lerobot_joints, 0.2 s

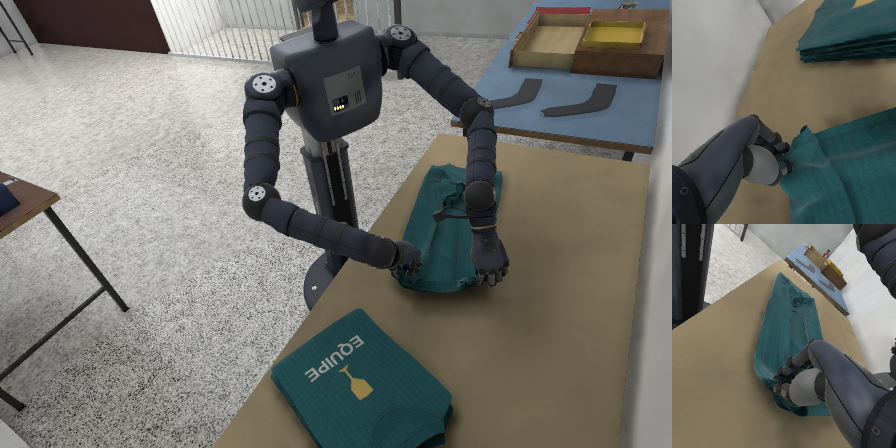R joints 63 32 -78 67 111 -76 -89, 525 -126 76, -4 4 -100, -43 90 5, 0, tips 15 37 125, 22 51 126, 5 53 126, -13 47 122, -28 49 109. L joints 65 12 -79 58 52 -50 24, 676 16 76, -4 4 -100, -89 45 5, 3, tips 14 -34 125, 21 -53 126, 1 -53 127, -13 -48 122, -28 -49 109. Torso joints 760. Base. Camera 1162 -550 942, -69 29 -66, 50 86 -15
{"right_j1.pos": 63.0, "right_j2.pos": 31.6, "right_j3.pos": -77.9, "right_j4.pos": 67.1, "right_j5.pos": 110.8, "right_j6.pos": -75.9, "right_j7.pos": -89.2, "right_grip.pos": 0, "right_thumb_x.pos": 15.0, "right_thumb_y.pos": 37.3, "right_thumb_z.pos": 125.1, "right_index_x.pos": 21.7, "right_index_y.pos": 51.1, "right_index_z.pos": 125.9, "right_middle_x.pos": 5.1, "right_middle_y.pos": 52.7, "right_middle_z.pos": 126.5, "right_ring_x.pos": -13.0, "right_ring_y.pos": 47.5, "right_ring_z.pos": 121.6, "right_little_x.pos": -27.6, "right_little_y.pos": 48.7, "right_little_z.pos": 109.2, "left_j1.pos": 65.4, "left_j2.pos": 11.9, "left_j3.pos": -78.9, "left_j4.pos": 58.0, "left_j5.pos": 52.3, "left_j6.pos": -50.5, "left_j7.pos": 24.3, "left_grip.pos": 4, "left_thumb_x.pos": 14.1, "left_thumb_y.pos": -34.2, "left_thumb_z.pos": 125.0, "left_index_x.pos": 21.3, "left_index_y.pos": -52.6, "left_index_z.pos": 126.2, "left_middle_x.pos": 1.5, "left_middle_y.pos": -52.6, "left_middle_z.pos": 126.9, "left_ring_x.pos": -12.6, "left_ring_y.pos": -48.2, "left_ring_z.pos": 122.1, "left_little_x.pos": -27.9, "left_little_y.pos": -49.3, "left_little_z.pos": 109.3, "t1.pos": 760.4, "forward.pos": 0.0, "left.pos": 0.0, "turn_left.pos": 0.0}

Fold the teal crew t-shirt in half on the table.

{"right_j1.pos": 63.5, "right_j2.pos": 32.3, "right_j3.pos": -77.9, "right_j4.pos": 69.9, "right_j5.pos": 110.3, "right_j6.pos": -75.4, "right_j7.pos": -87.0, "right_grip.pos": 0, "right_thumb_x.pos": 21.3, "right_thumb_y.pos": 83.7, "right_thumb_z.pos": 98.0, "right_index_x.pos": 17.9, "right_index_y.pos": 24.7, "right_index_z.pos": 111.7, "right_middle_x.pos": 5.5, "right_middle_y.pos": 37.9, "right_middle_z.pos": 118.0, "right_ring_x.pos": -12.9, "right_ring_y.pos": 47.2, "right_ring_z.pos": 121.5, "right_little_x.pos": -27.5, "right_little_y.pos": 48.7, "right_little_z.pos": 109.2, "left_j1.pos": 66.3, "left_j2.pos": 14.0, "left_j3.pos": -80.2, "left_j4.pos": 61.4, "left_j5.pos": 52.5, "left_j6.pos": -50.7, "left_j7.pos": 26.2, "left_grip.pos": 0, "left_thumb_x.pos": 21.8, "left_thumb_y.pos": -80.8, "left_thumb_z.pos": 98.5, "left_index_x.pos": 18.4, "left_index_y.pos": -25.3, "left_index_z.pos": 112.1, "left_middle_x.pos": 5.5, "left_middle_y.pos": -36.6, "left_middle_z.pos": 118.4, "left_ring_x.pos": -12.1, "left_ring_y.pos": -47.6, "left_ring_z.pos": 122.0, "left_little_x.pos": -27.8, "left_little_y.pos": -50.0, "left_little_z.pos": 109.3, "t1.pos": 761.3, "forward.pos": 0.0, "left.pos": 0.0, "turn_left.pos": 0.0}
